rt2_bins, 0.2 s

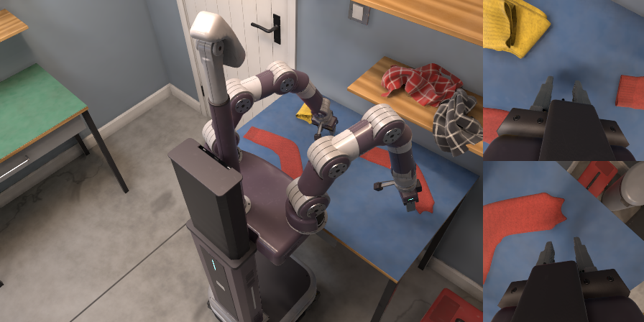R 415 -367 831, 25 -16 -95, -65 -76 -4, 40. L 536 78 810, 39 8 -92, 20 -98 0, 40. Base. Camera -498 -601 2066, 41 51 -76, 70 -70 -9

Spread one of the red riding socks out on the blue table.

0 138 123 124 128 127 127 145 127 101 125 125 123 128 145 128 128 128
